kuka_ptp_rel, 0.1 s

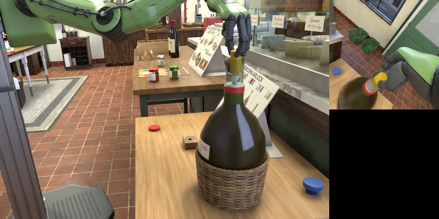R joints 53 56 57 -99 58, 458 -711 413, 5 -3 -100, -17 -98 2, 19, tips 15 29 124, 24 63 126, 7 63 125, -10 43 56. Torso joints 712. Base. Camera -8 -1211 510, 43 83 -35, 88 -48 -5

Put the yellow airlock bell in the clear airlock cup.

PTP_REL {A1 -0.03, A2 0.00, A3 -0.04, A4 0.05, A5 0.02}
GRIP(4.4)
SET_thumb({thumb_x -0.4, thumb_y -5.0, thumb_z 1.5})
SET_index({index_x 0.9, index_y 3.5, index_z 1.0})
SET_middle({middle_x 0.2, middle_y 2.6, middle_z 0.2})
